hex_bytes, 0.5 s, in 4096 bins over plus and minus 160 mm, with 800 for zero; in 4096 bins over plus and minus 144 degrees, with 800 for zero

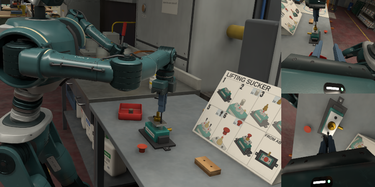R 101 404 1065, 0 100 1, 50 -1 87, 4. L -61 346 1308, 22 35 -91, -97 0 -23, 36. Base. Camera 547, 1 31 95, 100 -5 0

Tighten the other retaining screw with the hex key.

7FB816802800800B68FFF800800800800800800AC5800800800
